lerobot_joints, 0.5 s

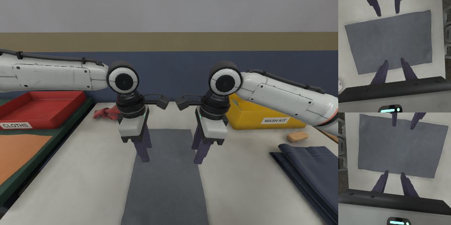R joints 87 33 -75 107 93 -98 -15, 422 -93 95, 0 10 -100, 100 -2 0, 45. L joints 114 29 -108 103 112 -75 -22, 429 76 95, 0 -10 -100, -100 2 0, 45. Torso joints 284. Base. Head 0 35. Camera 158 0 450, 81 0 -58, 0 -100 0
{"right_j1.pos": 87.3, "right_j2.pos": 32.7, "right_j3.pos": -74.9, "right_j4.pos": 106.6, "right_j5.pos": 93.2, "right_j6.pos": -98.3, "right_j7.pos": -14.8, "right_grip.pos": 35, "left_j1.pos": 113.9, "left_j2.pos": 28.6, "left_j3.pos": -107.7, "left_j4.pos": 103.3, "left_j5.pos": 111.5, "left_j6.pos": -74.9, "left_j7.pos": -21.8, "left_grip.pos": 35, "t1.pos": 284.4, "forward.pos": 0.0, "left.pos": 0.0, "turn_left.pos": 0.0, "pan.pos": -0.1, "tilt.pos": 35.5}

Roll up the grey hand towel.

{"right_j1.pos": 87.4, "right_j2.pos": 20.8, "right_j3.pos": -77.0, "right_j4.pos": 78.1, "right_j5.pos": 88.0, "right_j6.pos": -96.5, "right_j7.pos": -32.7, "right_grip.pos": 35, "left_j1.pos": 107.3, "left_j2.pos": 21.4, "left_j3.pos": -108.2, "left_j4.pos": 78.6, "left_j5.pos": 111.3, "left_j6.pos": -77.8, "left_j7.pos": -37.3, "left_grip.pos": 35, "t1.pos": 285.3, "forward.pos": 0.0, "left.pos": 0.0, "turn_left.pos": 0.0, "pan.pos": -0.1, "tilt.pos": 35.4}
